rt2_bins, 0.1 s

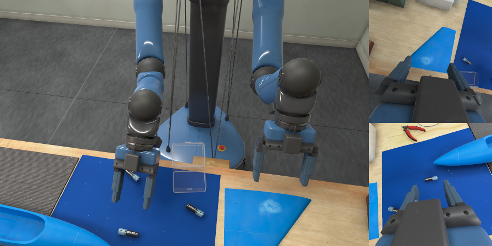R 827 -86 82, 70 -5 -71, -7 -100 0, 65. L 751 244 146, 47 2 -88, 5 -100 0, 94. Camera 1119 85 702, -66 -10 -74, -16 99 0

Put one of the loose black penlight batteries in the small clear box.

0 128 128 128 128 128 128 79 128 128 128 128 128 128 0
